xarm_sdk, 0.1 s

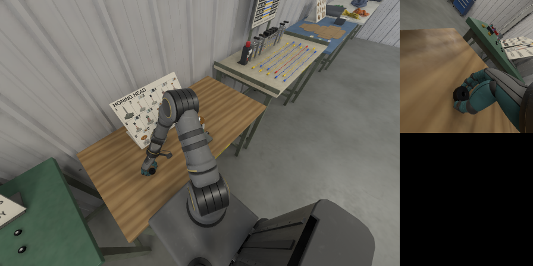R 395 59 16, 0 0 -100, 2 100 0, 30, tips 13 16 104, 20 59 105, 5 58 105. Base. Camera -8 105 761, 42 -43 -80, -72 -70 0
arm.set_servo_cartesian([395.0, 58.9, 16.0, -179.8, 0.0, 179.1])
arm.set_gripper_position(315)
arm.move_thumb(12.9, 16.3, 104.3)
arm.move_index(20.0, 59.2, 105.3)
arm.move_middle(5.2, 58.3, 105.1)
base.move(0.0, 0.0, 0.0)

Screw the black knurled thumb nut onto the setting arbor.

arm.set_servo_cartesian([395.0, 59.1, 16.3, -179.8, 0.0, 179.1])
arm.set_gripper_position(158)
arm.move_thumb(13.9, 28.3, 102.3)
arm.move_index(19.0, 53.2, 104.4)
arm.move_middle(5.2, 55.0, 103.9)
base.move(-0.1, 0.0, 0.0)
